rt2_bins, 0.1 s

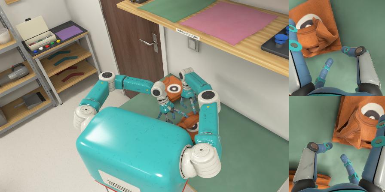R 532 -43 865, -17 -13 -98, -64 77 1, 30, tips 0 -22 123, 96 0 109, 0 21 123, -96 0 109. L 395 10 864, -10 -38 -92, -98 -11 15, 30, tips 0 22 123, 96 0 109, 0 -22 124, -96 0 108. Base. Camera -388 -381 1895, 60 42 -68, 46 -88 -14

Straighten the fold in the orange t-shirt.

0 128 128 128 128 128 128 193 128 128 128 128 128 128 128 128 128 128 128 128 128 128 128 128 128 128 194 128 128 128 128 128 128 128 128 128 128 128 128 128 128 128
